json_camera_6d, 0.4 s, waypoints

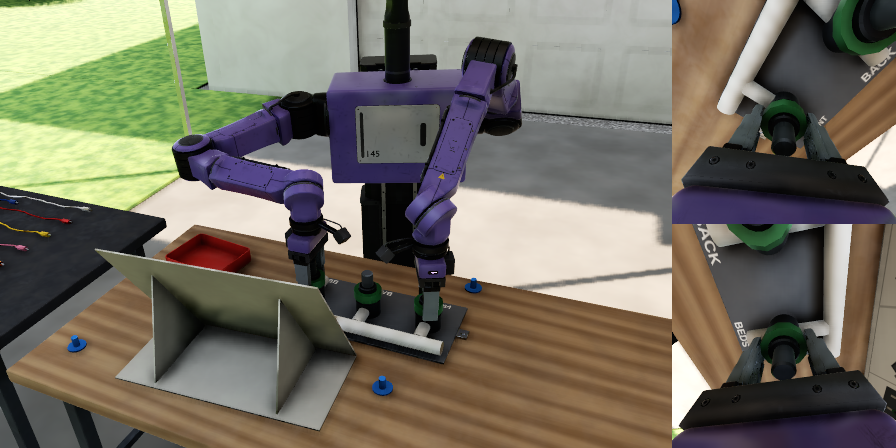R -52 117 1311, 6 87 49, -39 47 -79, 57. L 183 159 1209, 5 87 49, 0 -49 87, 57. Base. Camera 799, -6 -87 -49
{"right": {"position": [-0.052, 0.117, 1.311], "rotation": [0.918, 0.149, -0.367, -0.392, 0.473, -0.789], "gripper": 0.057}, "left": {"position": [0.183, 0.159, 1.209], "rotation": [-0.999, 0.040, 0.028, 0.005, -0.489, 0.872], "gripper": 0.057}, "base": [0.000, 0.000, 0.000]}

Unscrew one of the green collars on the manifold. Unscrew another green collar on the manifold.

{"right": {"position": [-0.051, 0.117, 1.311], "rotation": [0.929, 0.136, -0.345, -0.367, 0.477, -0.799], "gripper": 0.067}, "left": {"position": [0.183, 0.159, 1.207], "rotation": [-0.998, 0.058, 0.009, -0.020, -0.491, 0.871], "gripper": 0.072}, "base": [0.000, 0.000, 0.001]}
